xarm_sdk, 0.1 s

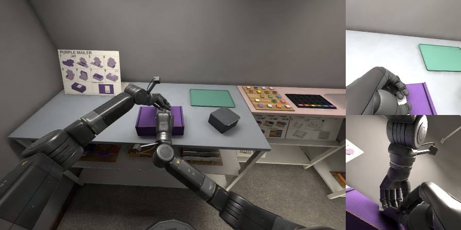R 573 -27 889, 83 -11 -54, 54 -7 84, 0, tips 15 42 124, 22 51 125, 3 53 124, -12 45 120, -27 50 110. L 643 -66 887, -14 -67 -73, -98 0 19, 13, tips 15 -33 124, 21 -61 126, 4 -61 125, -12 -60 121, -26 -63 109. Base. Head -8 40. Camera 112 -11 1348, 71 -11 -70, -14 -99 1
right.set_servo_cartesian([572.7, -26.9, 888.8, 123.0, -0.1, 82.5])
right.set_gripper_position(0)
right.move_thumb(15.1, 42.5, 123.5)
right.move_index(22.2, 51.3, 125.3)
right.move_middle(3.2, 53.3, 124.1)
right.move_ring(-12.3, 45.0, 120.1)
right.move_little(-27.1, 49.8, 109.6)
left.set_servo_cartesian([642.6, -66.3, 887.4, 165.2, -41.2, -79.8])
left.set_gripper_position(113)
left.move_thumb(15.0, -33.1, 124.2)
left.move_index(20.7, -60.9, 125.7)
left.move_middle(4.1, -60.9, 125.4)
left.move_ring(-12.2, -59.6, 120.6)
left.move_little(-25.6, -63.2, 108.9)
base.move(0.0, 0.0, 0.0)
head.move(-8.0, 39.9)

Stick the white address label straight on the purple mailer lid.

right.set_servo_cartesian([573.5, -27.7, 887.3, 123.0, 0.0, 82.4])
right.move_thumb(15.0, 63.2, 114.2)
right.move_index(18.8, 32.5, 115.7)
right.move_middle(4.3, 44.6, 119.5)
right.move_ring(-12.0, 43.8, 119.4)
right.move_little(-27.1, 50.5, 109.5)
left.set_servo_cartesian([636.3, -64.9, 880.3, 163.9, -40.9, -79.0])
left.set_gripper_position(110)
left.move_thumb(15.0, -33.0, 124.3)
left.move_index(21.0, -60.7, 126.3)
left.move_ring(-13.0, -62.6, 122.1)
left.move_little(-29.1, -63.9, 109.0)
